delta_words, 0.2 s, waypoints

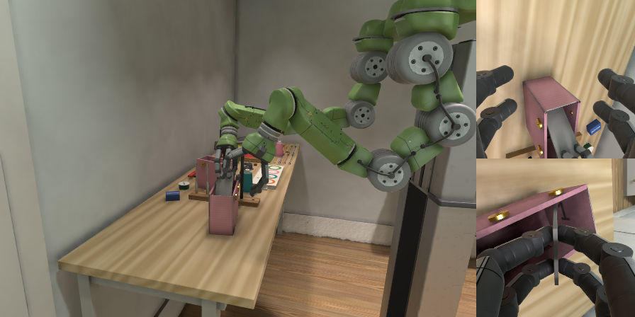R -37 320 1005, -5 80 -60, -34 -58 -74, 0, tips 18 -6 146, 18 7 147, -18 7 146, -18 -6 146. L 9 275 811, -47 88 5, -88 -47 8, 79, tips 18 47 146, 18 -48 146, -18 -48 146, -18 48 146. Base. Camera 487, 1 25 97, 100 -2 0

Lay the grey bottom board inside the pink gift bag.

R down 15 near 6 tipaway 3 ccw 3 tipleft 2t500526484i500461471m500465476r500536475 L open 1t500500500i500500500m500500500r500500500 B500500500
